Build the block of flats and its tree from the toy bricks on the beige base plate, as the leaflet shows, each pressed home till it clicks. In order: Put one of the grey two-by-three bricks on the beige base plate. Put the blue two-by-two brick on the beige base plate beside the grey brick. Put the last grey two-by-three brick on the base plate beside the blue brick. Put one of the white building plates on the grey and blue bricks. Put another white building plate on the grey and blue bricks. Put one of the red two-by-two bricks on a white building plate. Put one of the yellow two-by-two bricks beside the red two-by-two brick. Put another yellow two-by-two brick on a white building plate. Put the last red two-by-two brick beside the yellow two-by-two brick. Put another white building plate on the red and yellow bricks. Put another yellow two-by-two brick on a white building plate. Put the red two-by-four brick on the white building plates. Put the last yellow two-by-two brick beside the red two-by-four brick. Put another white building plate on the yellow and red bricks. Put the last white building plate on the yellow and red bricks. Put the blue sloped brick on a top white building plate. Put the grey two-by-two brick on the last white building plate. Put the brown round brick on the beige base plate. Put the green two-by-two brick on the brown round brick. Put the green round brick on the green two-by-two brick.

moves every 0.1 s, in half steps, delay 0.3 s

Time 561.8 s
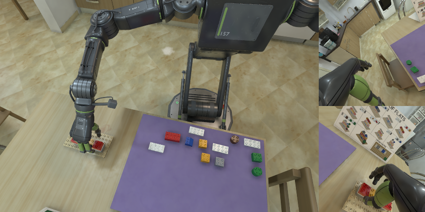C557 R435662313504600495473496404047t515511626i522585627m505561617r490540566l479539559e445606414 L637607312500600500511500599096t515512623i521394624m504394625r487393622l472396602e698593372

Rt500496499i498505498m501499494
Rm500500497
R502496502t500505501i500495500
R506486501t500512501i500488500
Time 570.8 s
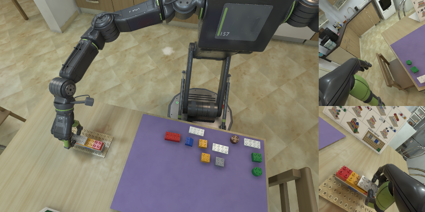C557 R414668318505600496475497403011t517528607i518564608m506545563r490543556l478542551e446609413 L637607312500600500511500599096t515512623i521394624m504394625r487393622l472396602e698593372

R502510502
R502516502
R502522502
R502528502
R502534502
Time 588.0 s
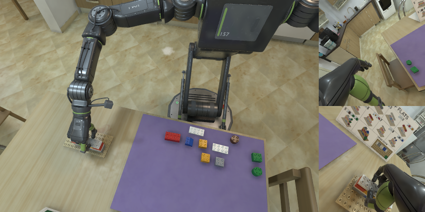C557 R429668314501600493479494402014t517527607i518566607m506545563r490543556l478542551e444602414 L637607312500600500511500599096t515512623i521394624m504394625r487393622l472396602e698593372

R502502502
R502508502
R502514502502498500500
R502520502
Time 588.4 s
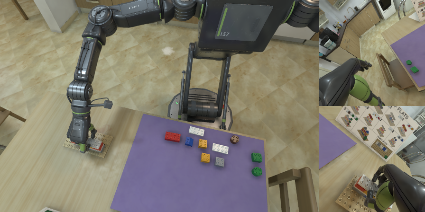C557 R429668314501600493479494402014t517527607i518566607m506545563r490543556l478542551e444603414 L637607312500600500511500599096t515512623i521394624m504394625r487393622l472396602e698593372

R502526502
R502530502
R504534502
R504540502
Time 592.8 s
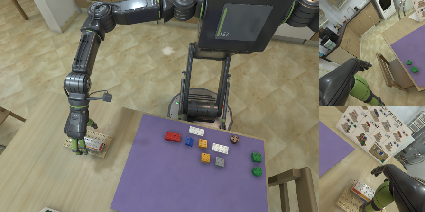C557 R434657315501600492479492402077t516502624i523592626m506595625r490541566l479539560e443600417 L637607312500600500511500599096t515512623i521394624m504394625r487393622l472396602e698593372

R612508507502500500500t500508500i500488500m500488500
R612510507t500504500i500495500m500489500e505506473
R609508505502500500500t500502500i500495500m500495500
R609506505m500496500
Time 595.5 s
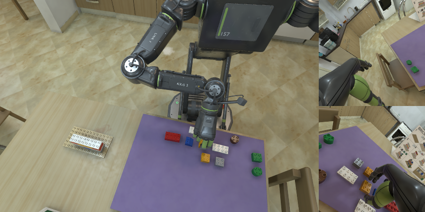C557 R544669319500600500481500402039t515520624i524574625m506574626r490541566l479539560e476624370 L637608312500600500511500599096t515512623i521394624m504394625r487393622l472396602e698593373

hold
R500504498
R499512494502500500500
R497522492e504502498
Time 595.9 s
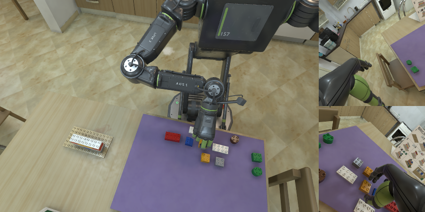C557 R543669319500600500481500402039t515520624i524574625m506574626r490541566l479539560e475623370 L637608312500600500511500599096t515512623i521394624m504394625r487393622l472396602e698593373

R497530494t500506500i500494500m500494500e504506500
R500526498t500504500i500498500m500497500
R498516502t501518496i499491498m500491497r500500498l500500498
R498506502t500504500i500495500m500494500r500500501l501500500
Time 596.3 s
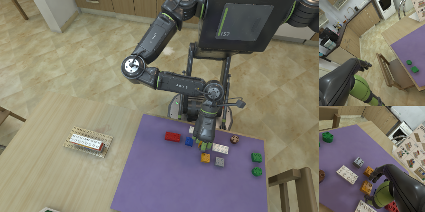C557 R543672317500600501481501402039t515520624i524574625m506574626r490541566l479539560e476624370 L637608312500600500511500599096t515512623i521394624m504394625r487393622l472396602e698593372

R498502502t500501500i500499500m500499500
R498502502t502517495i499492498m499492497r500500499l500500499
Rt504534487i498484495m499485493r500500497l500500497
Rt505541481i498480493m499480491
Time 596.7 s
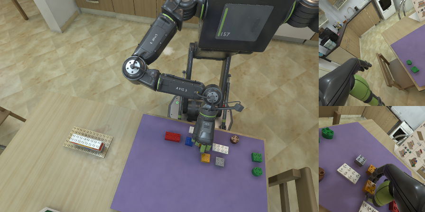C557 R543676317500600500481500402028t515526624i523569625m507569625r490541565l479539559e476626371 L637608312500600500511500599096t515512623i521394624m504394625r487393622l472396602e698593372

R498498502r500500497l501501497
R496488502t505540481i498479493m499479492r500500497
R492474501m499479491l501501498
R470458502t505538482m499480491r499500497l500500498
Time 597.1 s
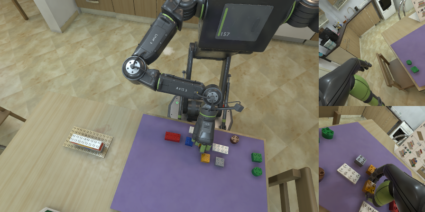C557 R543677317500600500481500402026t515527624i523568625m506568624r490540563l479539557e476626371 L637608312500600500511500599096t515512623i521394624m504394625r487393622l472396602e698593372

R444452503t504535485i497481494m499481492l500500498
R416464504498502500500t504533487i497483495m499483493r500501497l500500498
R400482504t503530488i498484495m500484494l500501498e432466558
R392490503500502500500t503529489m500485494r500501498e433464566
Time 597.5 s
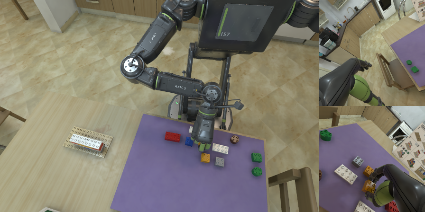C557 R541672317500600501481500402025t515528624i524568625m506568625r490541560l479540554e474623371 L637608312500600500511500599096t515512623i521394624m504394625r487393622l472396602e698593372

R394490502t503528490i498485496r499501498l500501499e440466570
R394490504500502498500t503527491m499486495l500501499e448466571
R394490504i498486496r500501499
R392490503500504500500t502527491
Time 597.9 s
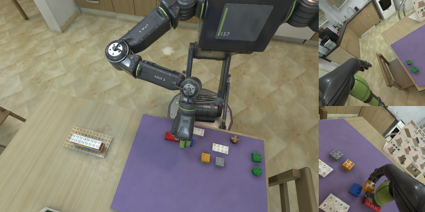C557 R520666317500600499480499402026t515528624i524568625m507568625r490541557l479541552e460616383 L637607312500600500511500599096t515512623i521394624m504394625r487393622l472396602e698593373

R394490502
R394490502
R394492504498502500500
R394490504t503528490r500501500
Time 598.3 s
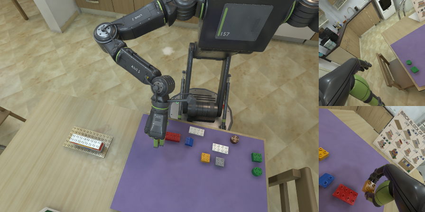C557 R496665318501600499478499402026t515527624i523568625m506568625r490542556l478542551e449609399 L637608312500600500511500599096t515512623i521394624m504394625r487393622l472396602e698593372

R394490502500502500500
R394490502500502500500
R394490504498502498500t503529489i498485495m499485494
R394490504
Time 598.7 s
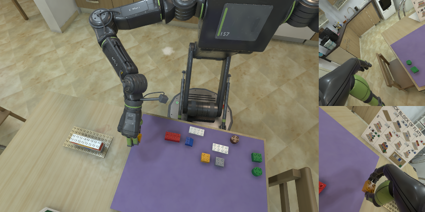C557 R472663318500600498477498403026t515527624i523568625m506568625r490543556l478542551e445603412 L637607312500600500511500599096t515512623i521394624m504394625r487393622l472396602e698593372

R396490502500502500500
R396488502500504500500
R396488502t503531488
R396490504
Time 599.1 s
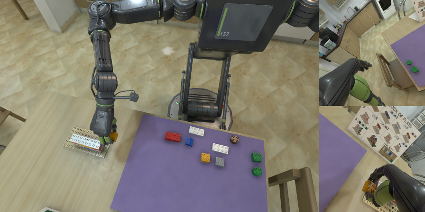C557 R449661319502600497475498403026t515527624i523567625m506568625r490543556l478542551e443600419 L637607312500600500511500599096t515512623i521394624m504394625r487393622l472396602e698593372

R404490503
R424494501498502502500e502500480
R448500502
R472502501
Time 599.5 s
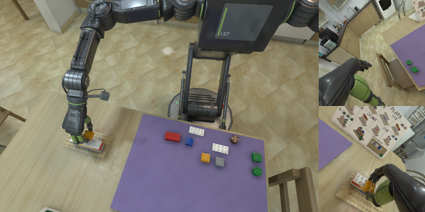C557 R425659319502600497473498404026t515527624i523568625m506568625r490543556l478542551e443600418 L637607312500600500511500599096t515512623i521394624m504394625r487393622l472396602e698593372

R490504503
hold
hold
hold
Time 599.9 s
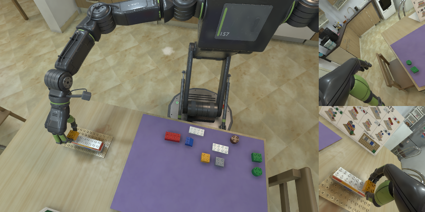C557 R412659320501600496473497404026t515527624i523568625m506568625r490543556l478542551e444600415 L637607312500600500511500599096t515512623i521394624m504394625r487393622l472396602e698593372

hold
hold
R504498502
hold
R504496502
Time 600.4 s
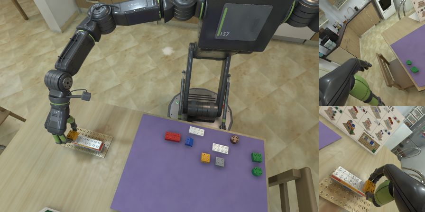C557 R412660320501600496472497404026t515527624i523568625m506568625r490543556l478542551e444600415 L637607312500600500511500599096t515512623i521394624m504394625r487393622l472396602e698593372

hold
hold
R500500500502500500500
R498506498504500502500
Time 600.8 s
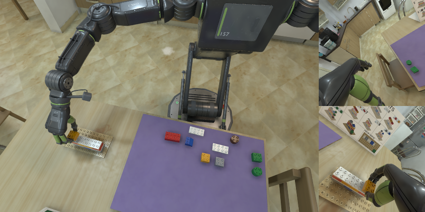C557 R412660320501600496473497404026t515527624i523568625m506568625r490543556l478542551e444600415 L637607312500600500511500599096t515512623i521394624m504394625r487393622l472396602e698593372

R500506496
R500504500
R500502502
Rt502530488i499484495
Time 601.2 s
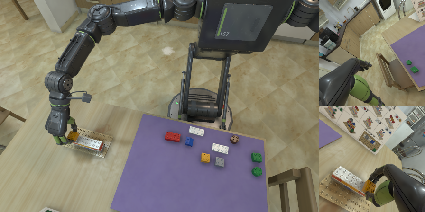C557 R412661319501600498473498404026t515527624i523568625m506568625r490543556l478542551e444601413 L637607312500600500511500599096t515512623i521394624m504394625r487393622l472396602e698593372

R504498504
R504498504
R502498500
R500498498
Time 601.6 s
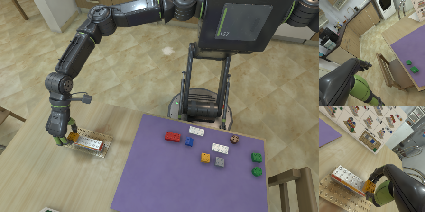C557 R412662319500600498473498404026t515527624i523568625m506568625r490543556l478542551e444601413 L637607312500600500511500599096t515512623i521394624m504394625r487393622l472396602e698593372

R498498500
R498498504
R500500504
R504502504
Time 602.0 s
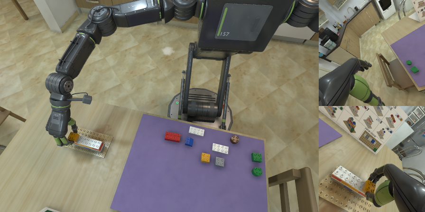C557 R412662319500600498472498404026t515527624i524567625m506568625r490543556l478542551e444601412 L637607312500600500511500599096t515512623i521394624m504394625r487393622l472396602e698593372

R504508502502500500500
R502514502
R502520502502500500500
R502524504
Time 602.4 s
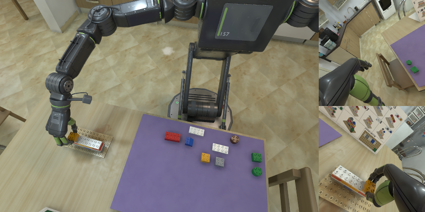C557 R412662319500600498472498404026t514527624i524567625m506568625r490543556l478542551e444601413 L637607312500600500511500599096t515512623i521394624m504394625r487393622l472396602e698593372

R502520504t503531488
R502520504504500500500t503533487
Ri498484495m500485494
hold
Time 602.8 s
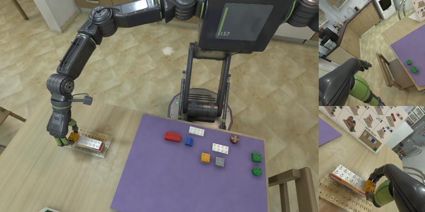C557 R412663319500600498472498404026t515527624i524567625m506567625r490543556l478542551e445602412 L637607313500600499511501599096t515512623i521394624m504394625r487393622l472396602e698593372

R502518504t502525491i499488496m500488496
R502512504t500509498i500496499m499496499
R502504502t500499500i500501500m499501500
R502500502t500497500i500503500m499503500
R502498504500500500500t500495500i500505500m500505500
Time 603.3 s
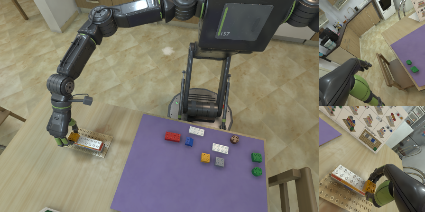C557 R412663319500600498471498404026t515527624i524567625m507568624r490543556l478542551e445602412 L637607313500600499511501599096t515512623i521394624m504394625r487393622l472396602e698593372

R502494504498500500500t500494500i500506500m500506500r500498503l501498502
R502490502i500503500m500503500r500497504l500499503
R502480502t500498500r500499505l501498506
R506472501m500499501r500499503l500499504
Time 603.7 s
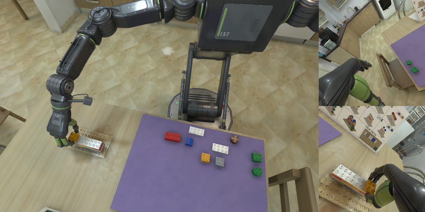C557 R412664319500600499472499404035t514523624i524572625m506572625r490543556l478542551e444602412 L637608312500600500511500599096t515512623i521394624m504394625r487393622l472396602e698593372

R527464503
R551462506r500500502l500500502
R578476509500498500500r500500502
R596498511t501500501
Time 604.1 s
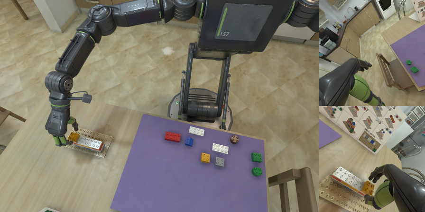C557 R413660319501600499472499404040t514519624i524574625m506574625r490541561l479540557e444601413 L637607312500600500511500599096t515512623i521394624m504394625r487393622l472396602e698593372

R602510510500498500500r500500502l500500501
R604510508r500500502l500500501
R602510510500498500500
R602510510500496498500r500500501
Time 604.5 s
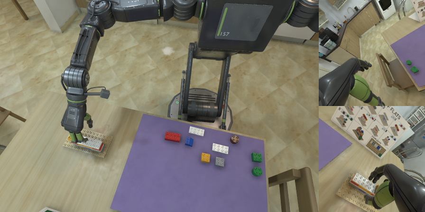C557 R431657321500600499473499404040t515519624i524574625m506574626r490540563l478540558e443598419 L637607312500600500511500599096t515512623i521394624m504394625r487393622l472396602e698593372

R602510510
R602510510502498500500
R602510510500496500500e505508471
R602510508
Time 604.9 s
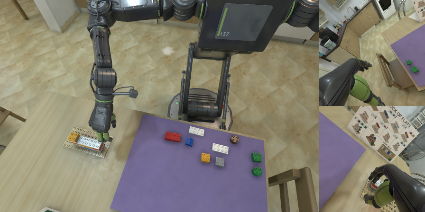C557 R453659322500600499475499403040t515519625i524574625m506574626r490540565l478540559e443598421 L637607312500600500511500599096t515512623i521394624m504394625r487393622l472396602e698593372

R602508508500498500500
R602510510502498500500
R602508508
R602508510500496500500
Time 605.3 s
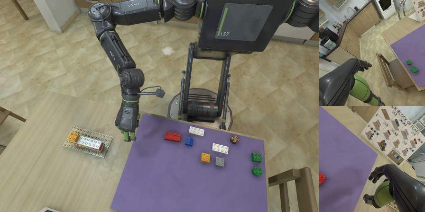C557 R476662324500600499477499403040t515519625i524574625m506574626r490540565l478540559e444601416 L637607312500600500511500599096t515512623i521394624m504394625r487393622l472396602e698593372

R598510511
R590510510e527528440
R569512506500498498500
R547512505
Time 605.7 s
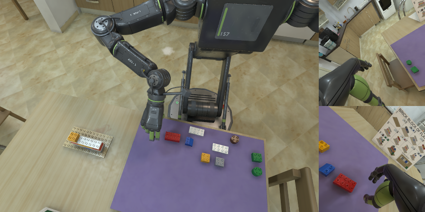C557 R498665326500600500479500402040t515519625i524574625m506574626r490540565l478540559e447607405 L637608312500600500511500599096t515512623i521394624m504394625r487393622l472396602e698593372

R525510505
R508506503
hold
R498500502
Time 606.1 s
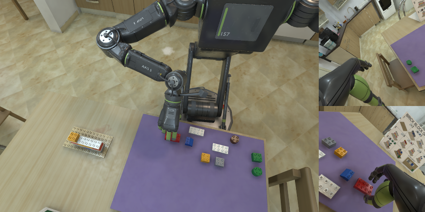C557 R512668326501600500480500402040t515519625i524574625m506574626r490540565l478540559e453613394 L637608312500600500511500599096t515512623i521394624m504394625r487393622l472396602e698593372

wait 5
R498500502
hold
hold
hold
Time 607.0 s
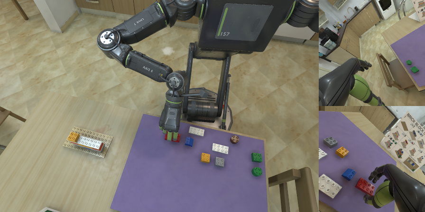C557 R512669326501600500480500402040t515519625i524574625m506574626r490540565l478540559e453613394 L637608312500600500511500599096t515512623i521394624m504394625r487393622l472396602e698593372

R500504498
R499512494498500502500
R499524492
R499532492t500506500i500495501m501494500
R500526496i500489501
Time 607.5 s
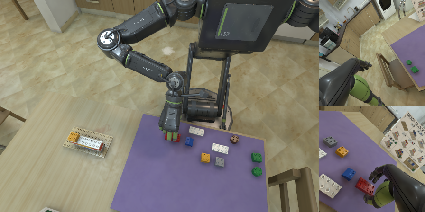C557 R512669326501600500480500402040t515519625i524574625m506574626r490540565l478540559e453614394 L637608312500600500511500599096t515512623i521394624m504394625r487393622l472396602e698593372

R500516500t500506499m500494499
R500506502t500505500m500494500
R500504504t501516496i499492497m499493497r500500499
Rt503531489i498485494m499487494r500500497l501500498
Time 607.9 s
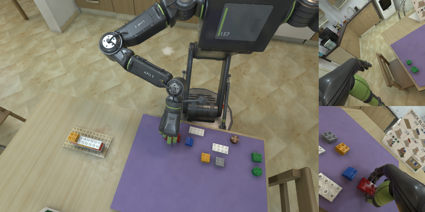C557 R512676324500600499480499402030t515524625i524568626m507569626r490540565l478540559e454617393 L637608312500600500511500599096t515512623i521394624m504394625r487393622l472396602e698593372

Rt504538484i497481493m499484492
Rt504535486i497482494m500484494r500500497l501500497
R498500502t504535486i497481494r500500497
R494490503t504534487l500500498
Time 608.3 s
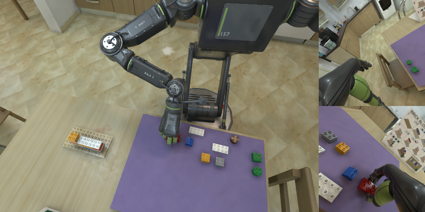C557 R512676324500600499480499402026t515526624i524567626m506567625r490540564l479540559e454617393 L637608312500600500511500599096t515512623i521394624m504394625r487393622l472396602e698593372

R486478500t503531488i498482494m499485494r500500497l500500498
R457468495t503528490i498484495m498486495l500500498
R427466494t503525491i498485495m499488495r499501497l500501498
R405472493500502500500t502523493i498486496m499489496l500501498
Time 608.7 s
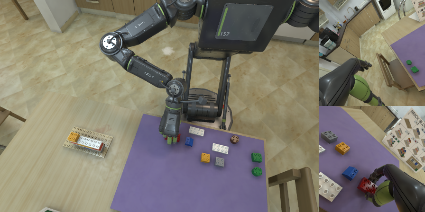C557 R511676324500600499480499402026t515526624i524567626m507567625r491540561l479540555e454617393 L637608312500600500511500599096t515512623i521394624m504394625r487393622l472396602e698593372

R394476490t502522493i498487496l500501498e472456554
R392478489498502500500r500501499
R394478488498504500500m500490496l500501499
R394478490t502524492i499486496m500489496r500501499l500501499
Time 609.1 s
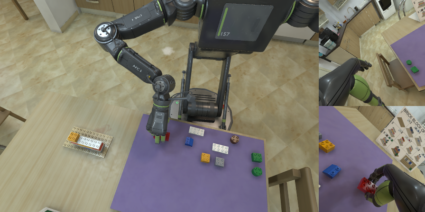C557 R497669323500600499479499402026t515526624i524567626m506567625r490541558l478541553e449610402 L637608312500600500511500599096t515512623i521394624m504394625r487393622l472396602e698593372

R394478490500502500500t503526491i499485495m500488495r500501499
R392478489500502500500t503527491r500501499
R392476489498504500500t503528490m499487495
R394476490i497485495
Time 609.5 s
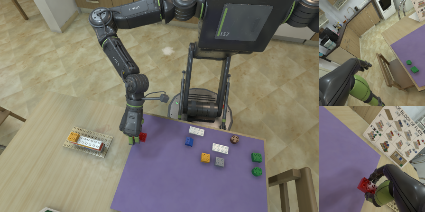C557 R473665320500600498477498403026t515526624i524567626m506567625r490542557l478542551e445603412 L637607312500600500511500599096t515512623i521394624m504394625r487393622l472396602e698593372

R394478490500502500500
R394478488500502500500
R400480490498502500500
R423492493498502500500
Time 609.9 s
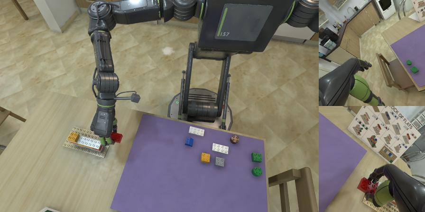C557 R446660318500600498475498403026t515526624i524567625m506567625r490543556l478542551e443599417 L637607312500600500511500599096t515512623i521394624m504394625r487393622l472396602e698593372

R449506496
R476512499
R494508501
R502502502
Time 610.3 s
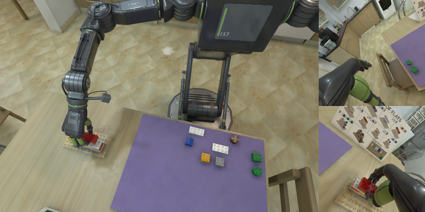C557 R428657316501600497474497404026t515526624i523567625m506567625r490543556l478542551e444600415 L637607312500600500511500599096t515512623i521394624m504394625r487393622l472396602e698593372

hold
hold
hold
hold
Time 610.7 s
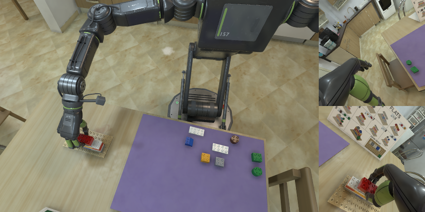C557 R425659315501600497473497404026t515526624i523567625m506567625r490543556l478542551e444601414 L637607312500600500511500599096t515512623i521394624m504394625r487393622l472396602e698593372

R504496502
hold
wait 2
R496504502502500502500e502496496
R492510503502498504500e501498494
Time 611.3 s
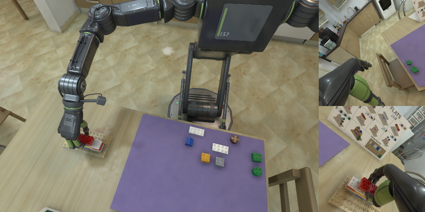C557 R425659315500600497473497404026t515526624i523567625m506567625r490543556l478542551e444601414 L637607312500600500511500599096t515512623i521394624m504394625r487393622l472396602e698593372

R494510503502498502500e502502496
R496506502e500500496
R498500502e500496496
R500498504e500502502
hold
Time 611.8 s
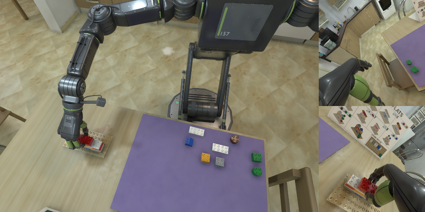C557 R424661315499600498474498403026t515526624i523567625m506567625r490543556l478542551e444601413 L637608312500600500511500599096t515512623i521394624m504394625r487393622l472396602e698593373

R504500504
R502500500
R500500498
R498498500
